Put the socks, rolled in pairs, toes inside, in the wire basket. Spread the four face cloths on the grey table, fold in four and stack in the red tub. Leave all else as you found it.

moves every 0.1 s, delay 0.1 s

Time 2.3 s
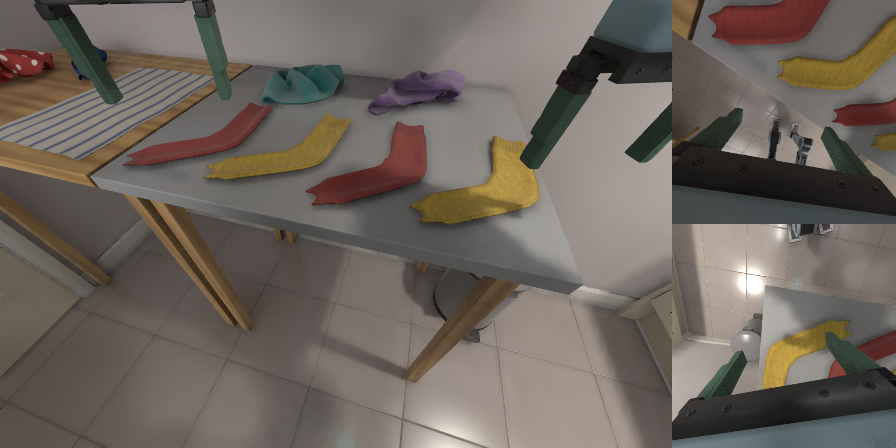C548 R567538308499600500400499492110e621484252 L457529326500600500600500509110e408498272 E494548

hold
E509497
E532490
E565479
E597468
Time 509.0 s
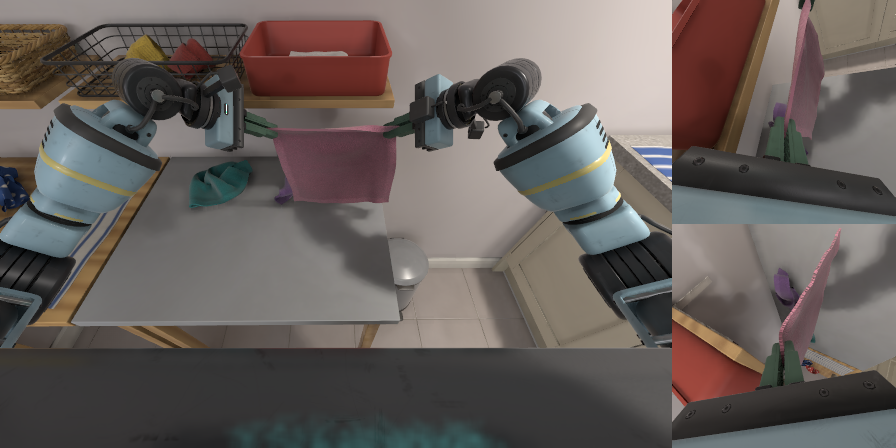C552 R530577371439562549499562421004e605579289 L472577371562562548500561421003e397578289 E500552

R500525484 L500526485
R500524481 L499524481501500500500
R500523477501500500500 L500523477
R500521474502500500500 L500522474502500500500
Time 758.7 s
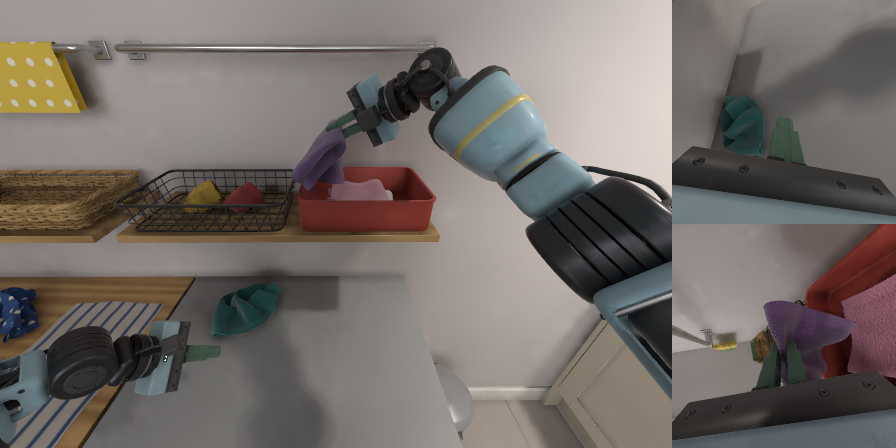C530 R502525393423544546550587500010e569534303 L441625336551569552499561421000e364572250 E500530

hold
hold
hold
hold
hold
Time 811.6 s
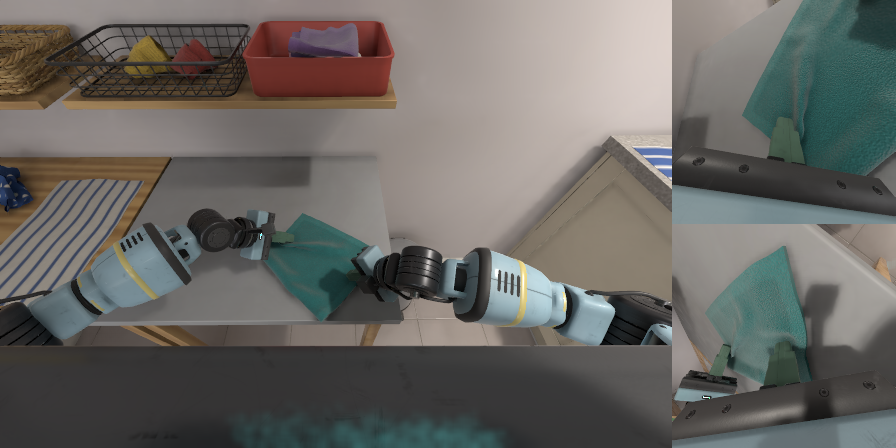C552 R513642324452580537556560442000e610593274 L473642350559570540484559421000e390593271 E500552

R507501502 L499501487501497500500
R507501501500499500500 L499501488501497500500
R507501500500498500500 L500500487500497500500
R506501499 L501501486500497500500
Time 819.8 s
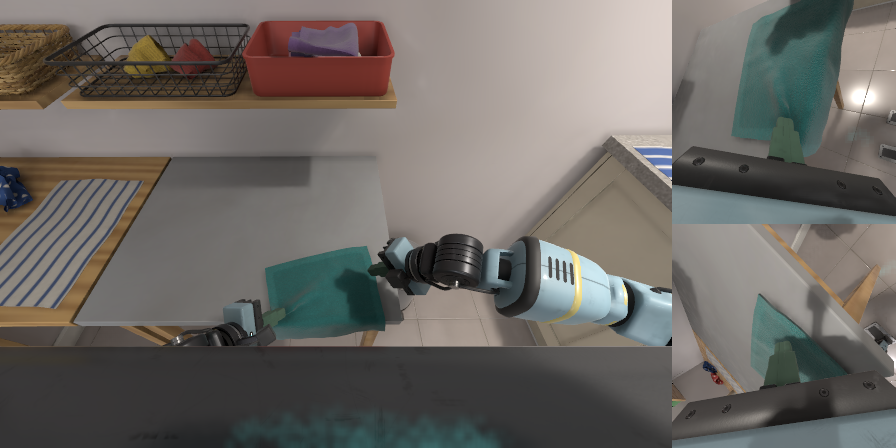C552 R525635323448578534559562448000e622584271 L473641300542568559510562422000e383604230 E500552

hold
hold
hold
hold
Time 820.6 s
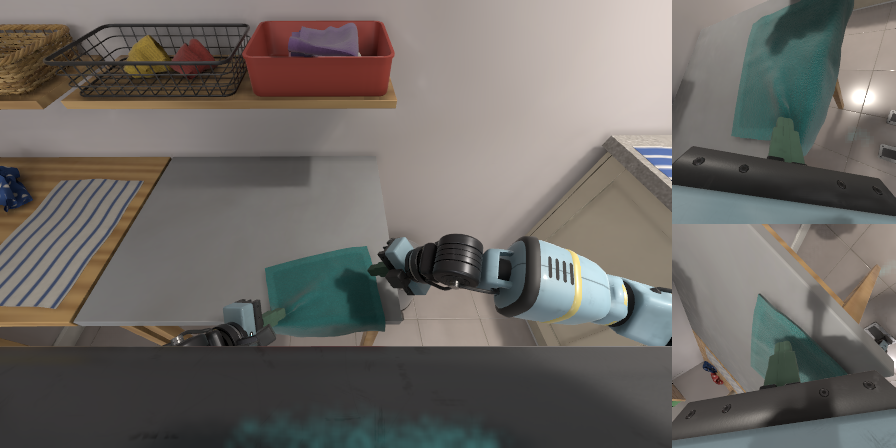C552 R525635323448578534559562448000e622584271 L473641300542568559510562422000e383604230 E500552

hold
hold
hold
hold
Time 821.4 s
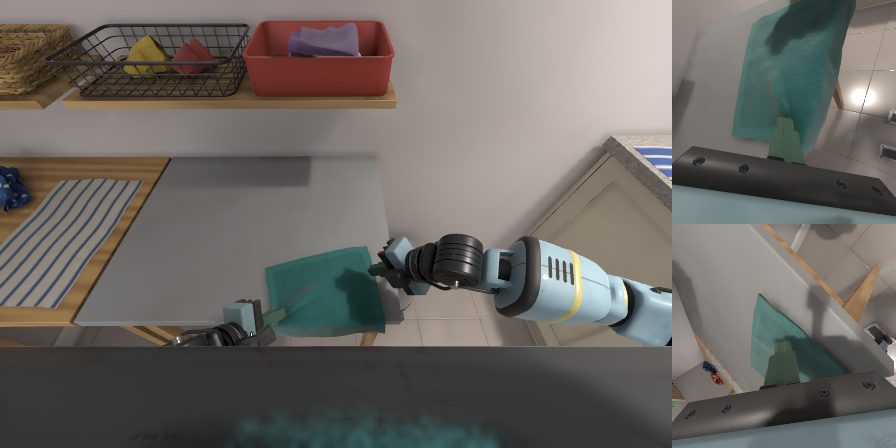C552 R525635323448578534559562448000e622584271 L473641300542568559510562422000e383604230 E500552

R500500501 L500498500
R499500501 L500494500
R498501502 L499491500
R497502504 L499490501
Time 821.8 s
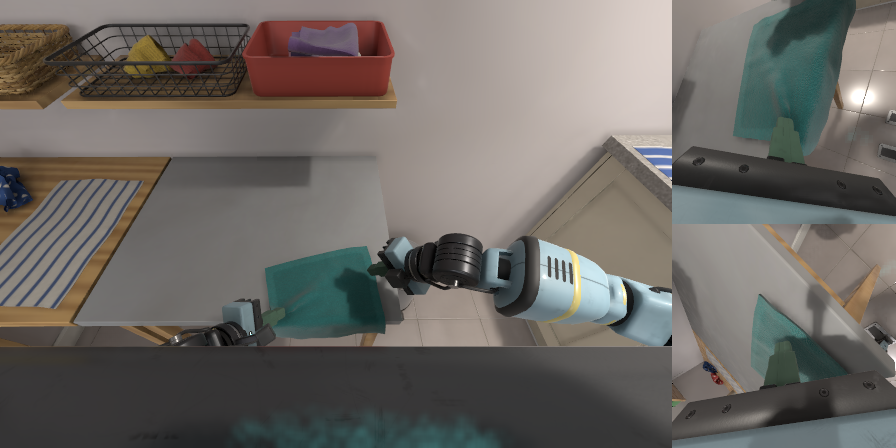C552 R525635323448578534559562448000e622584271 L473639300542569559510561422000e382603231 E500552

R496502505500499500500 L499491503
R496502505 L499493505500501500500
R496503505500499500500 L498493509500502500500
R495503506 L496494513
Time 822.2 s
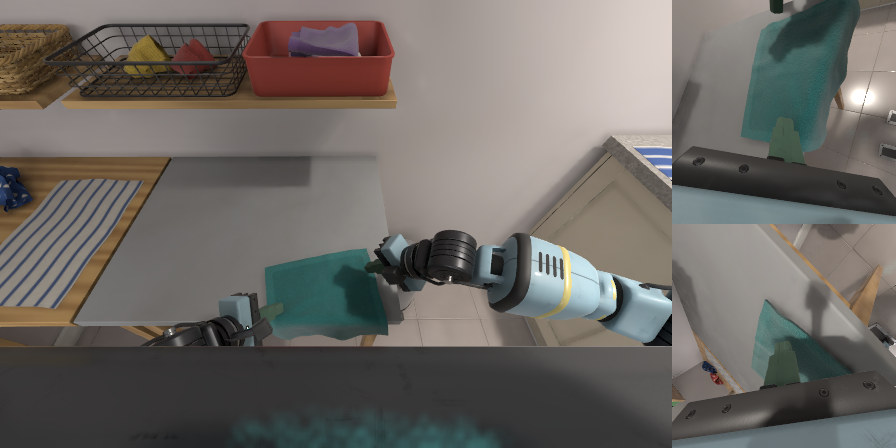C552 R523636326447578533559562449000e620584272 L473635302543569559509561422000e382602233 E500552

R495503507 L496495515500502499500
R495502507500499501500 L497496515
R496502507 L498498515
R496503506500499500500 L499501515
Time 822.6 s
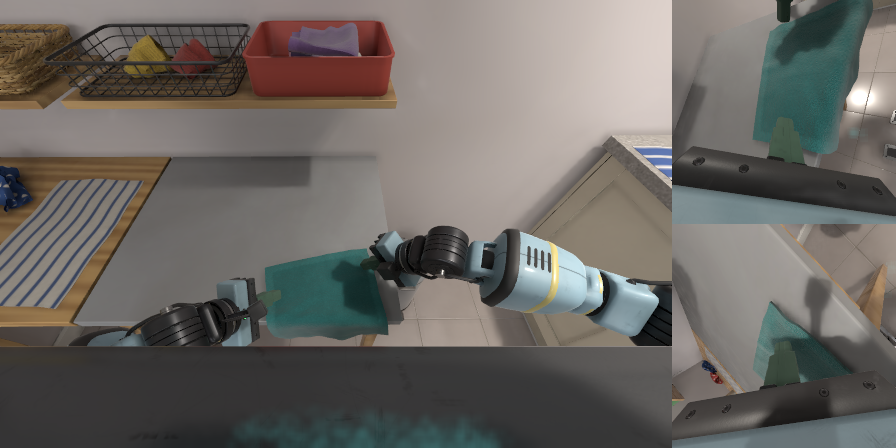C552 R521637329446578533560562449000e618585274 L471633308545568558508561421000e380600238 E500552

R495503505 L500504517
R496502505 L500506517
R497502505500499500500 L500508517
R497502504 L501509516
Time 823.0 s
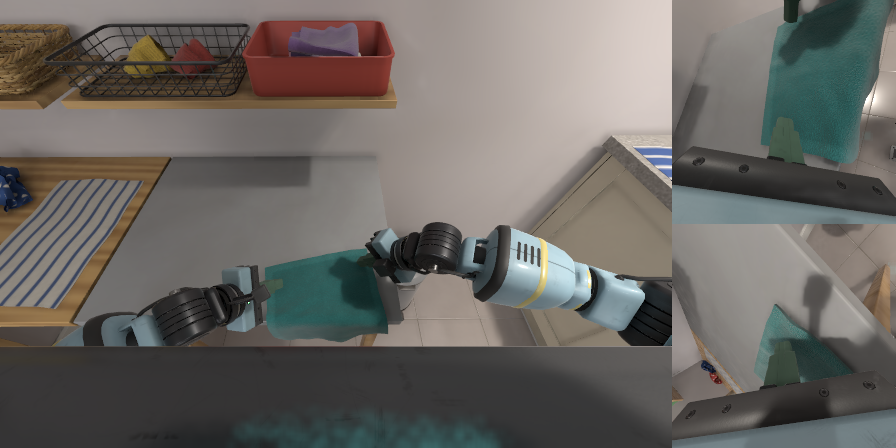C552 R519638331446578532560562450000e616586276 L471635316545568558508561421000e381601242 E500552

R497501502 L501508512
R499501501 L500505508
R500500501 L500502504
L500501501
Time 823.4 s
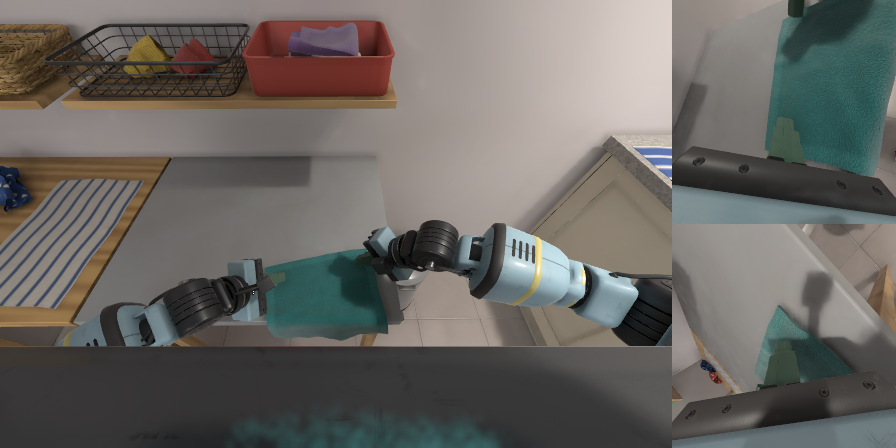C552 R518638332446578532560562450000e614586277 L471638321545568558508561422000e383602245 E500552

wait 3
L500501500
L500503500
L500505499
L500506499
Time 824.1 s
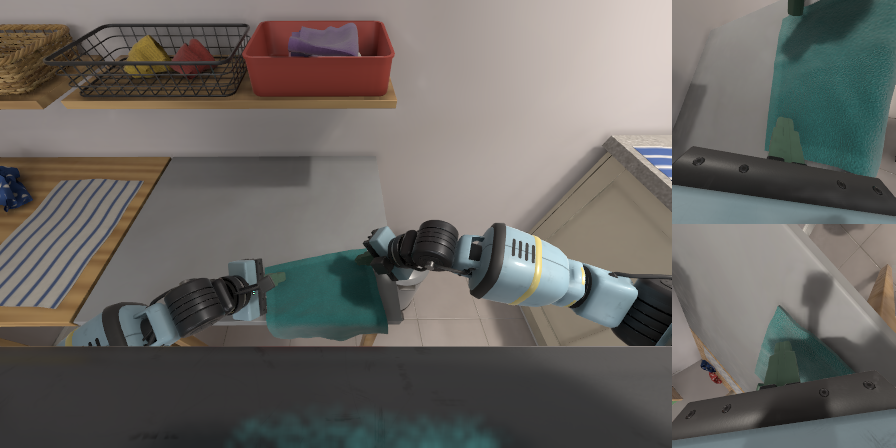C552 R518638332446578532560562450000e614586277 L471639321545568558508561422000e384602245 E500552

L500506500500501501500
L500505501
L500505501
L500505500
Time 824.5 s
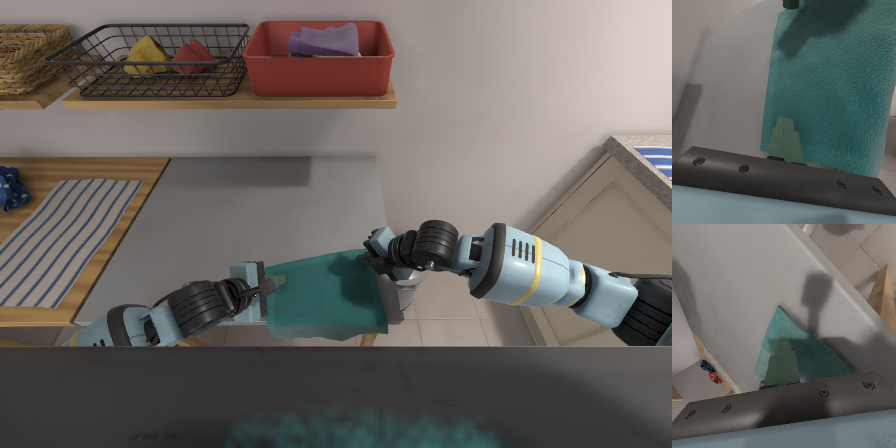C552 R518638332446578532560562450000e614586277 L471641321545569558507561421000e384602245 E500552

L500506499
L500500500
hold
hold
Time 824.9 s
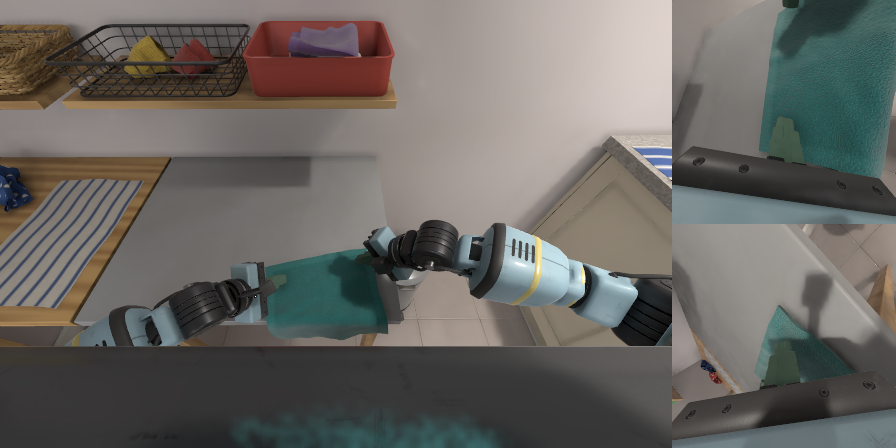C552 R518639332446578532560562450000e614586277 L471642321545568558507562422000e384602245 E500552

hold
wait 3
R500501500
R499503499
R499505499
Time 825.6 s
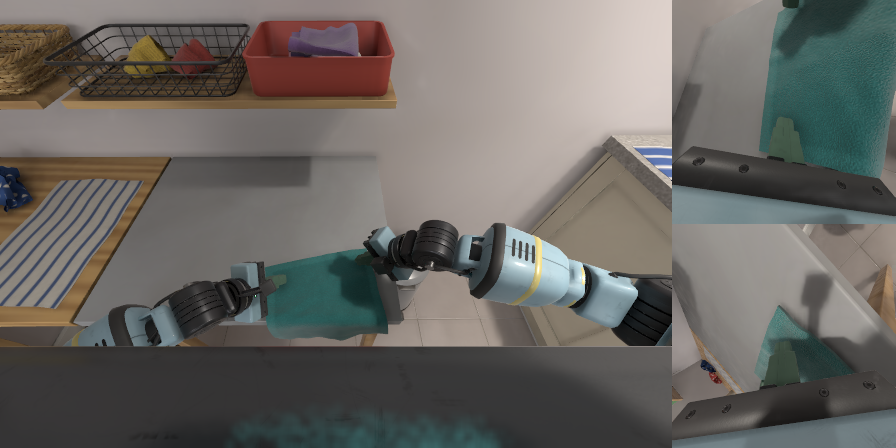C552 R518639332446578532560562450000e614586277 L471642321545568558507562422000e384602245 E500552

R499506499
R499505499
R499505499
R499505499
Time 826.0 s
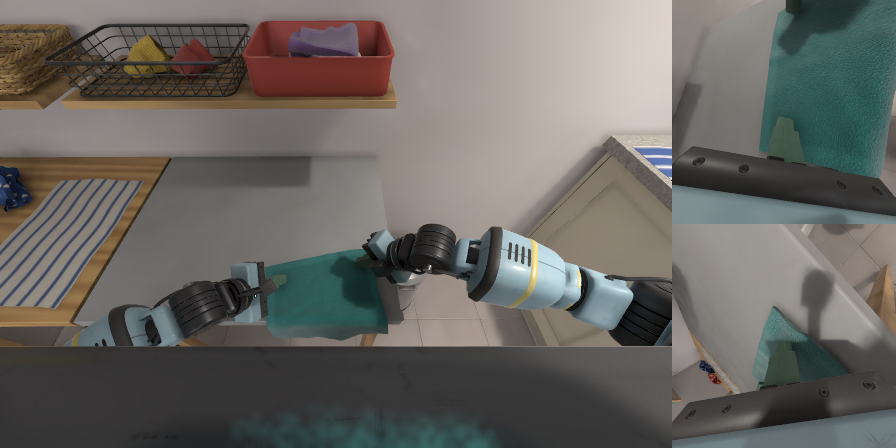C552 R518641332446578532560562450000e614588276 L471642321545568558507562421000e384602245 E500552

R499505499
R499506498
R500500500 L500500500
hold
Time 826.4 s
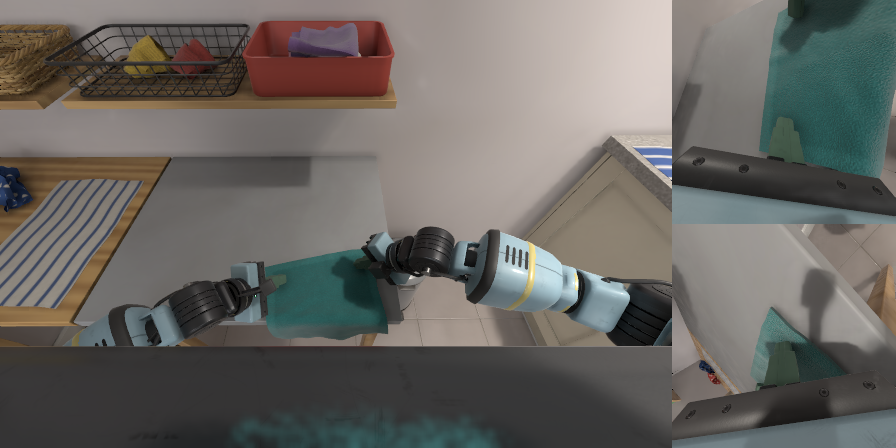C552 R517642332446577532560563451000e613588276 L471642321545568558507562422000e384602245 E500552

hold
hold
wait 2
L500501501
R500501501 L500501503
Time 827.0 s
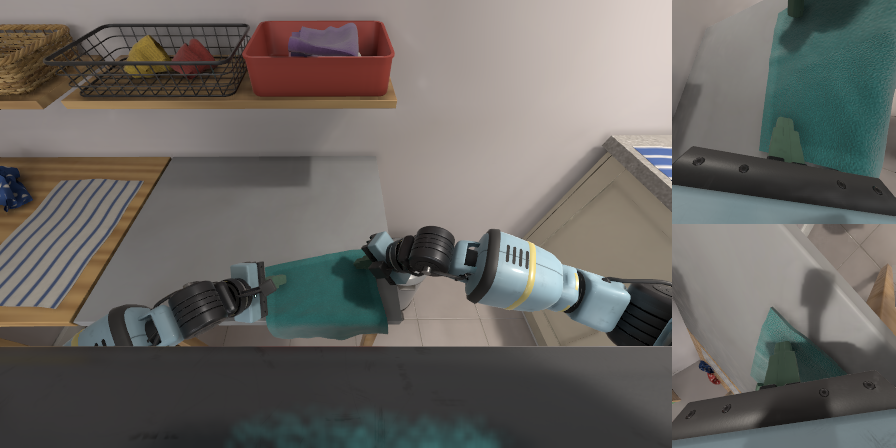C552 R518642331446578532560562450000e613588276 L471641321545568558507562421000e384602245 E500552

R501501502 L500501504
R502501503 L500501505
R502501504500501500500 L501501507500501500500
R503501505500502500500 L503501508500502500500
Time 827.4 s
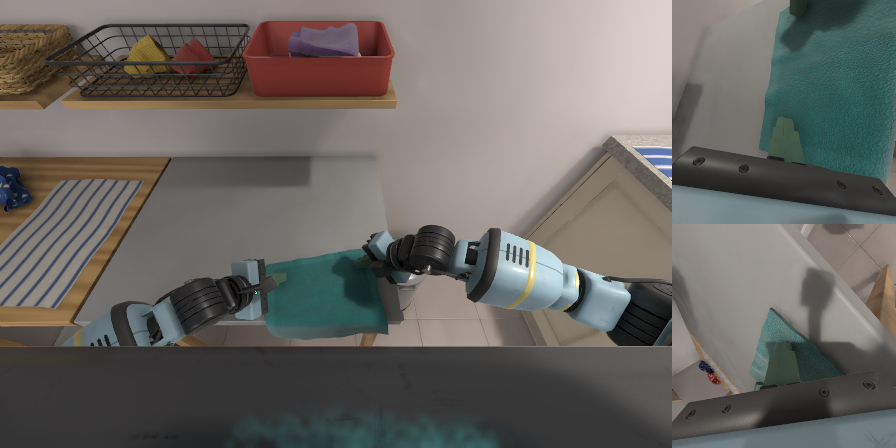C552 R518642332446578532560562450000e613588276 L472642323545568558507562421000e384602246 E500552

R504501506500503500500 L504500510500503500500
R504501506500504500500 L504500512500503500500
R504501507500504500500 L505501513500503500500
R505501507500504500500 L505501513500504500500
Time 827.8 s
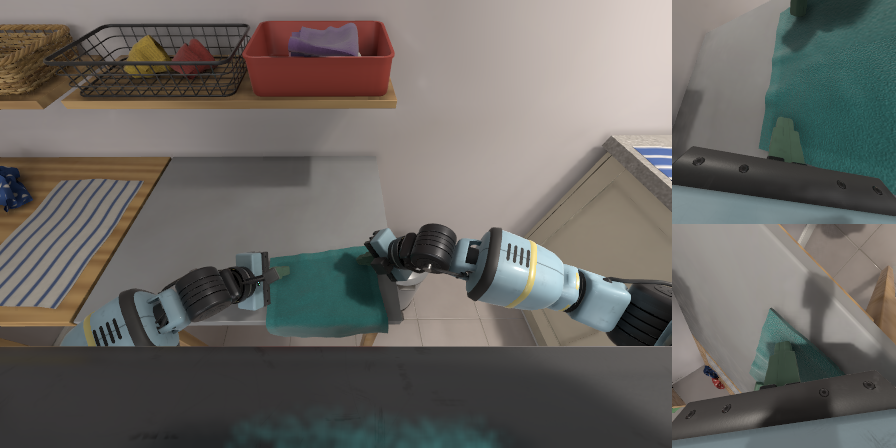C552 R520642335447578535558563448000e613588276 L473642327547568556504562421000e385602250 E500552

R505501507500504500500 L505501513500504500500
R505501508500504500500 L505501514500504500500
R505501509500504500500 L505501514500504500500
R504501508500504500500 L504501514500504500500
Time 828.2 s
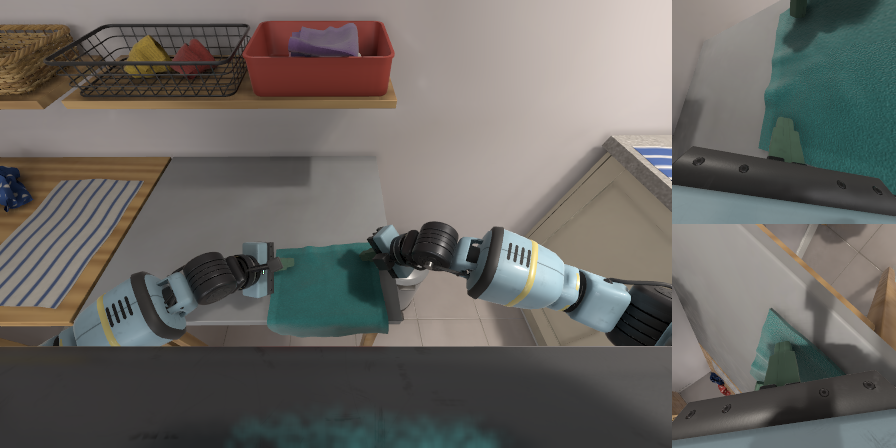C552 R522642338449577538554563444000e613589276 L475642333551568553499562421000e387601256 E500552

R504501508500504500500 L504501513500503500500
R504501508500503500500 L503500512500503500500
R503501508500502499500 L502500512500503500500
R502501508500503499500 L502501512500502500500
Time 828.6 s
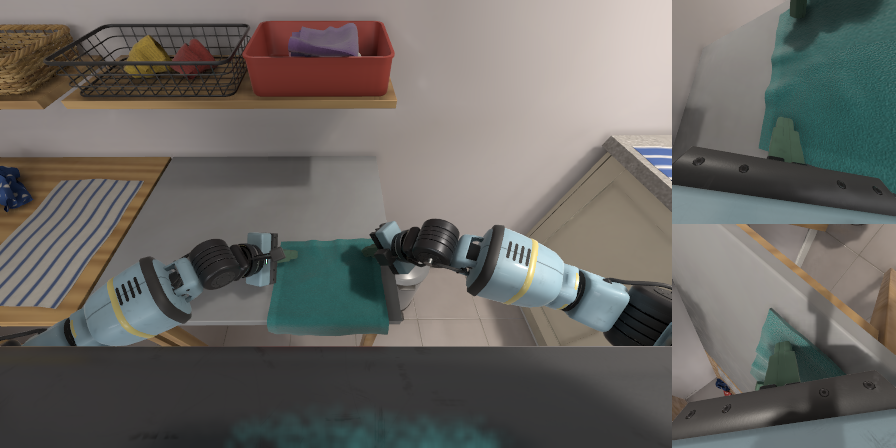C552 R523642341451577540551563442000e613589275 L477641339553568550495562422000e389599261 E500552

R502501508500503500500 L502501512500502500500
R503501508500502500500 L502501512500503500500
R503501509500502500500e498497504 L501501513500503500500
R502501509500503500500 L501500513500502500500
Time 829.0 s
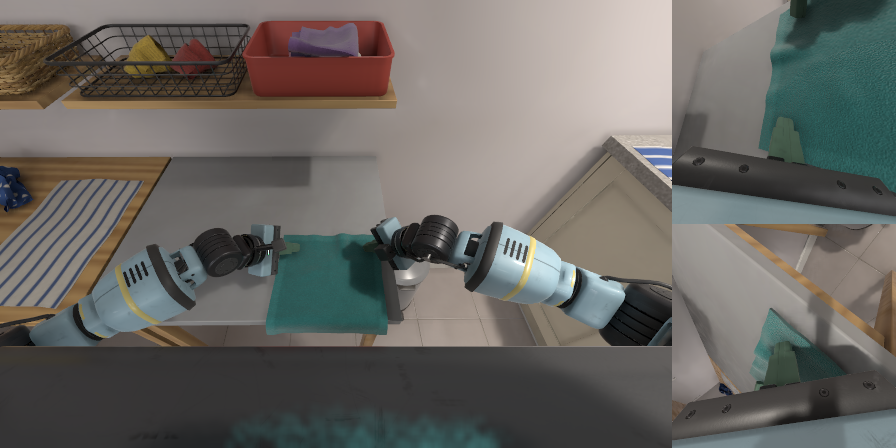C552 R525642344453577542549563440000e612590276 L478642344555568548492562422000e390598265 E500552

R502501509 L501501511500502500500
R502501508499502500500 L501501510500502500500
R502501507 L501501509
R501501506500502500500 L501501508499501501500
